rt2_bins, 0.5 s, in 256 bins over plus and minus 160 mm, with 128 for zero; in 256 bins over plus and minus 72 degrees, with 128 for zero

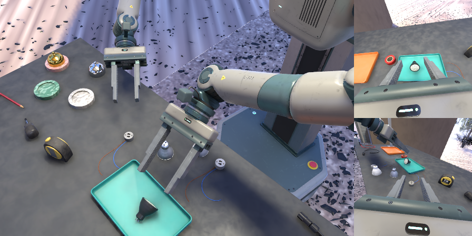R 660 -132 98, 48 82 -31, 87 -50 0, 52. L 734 160 123, 79 21 -57, 26 -97 0, 74. Camera 896 484 763, -36 -53 -76, -83 56 0

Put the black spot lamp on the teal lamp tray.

0 128 128 128 128 128 128 151 127 128 131 128 128 128 107
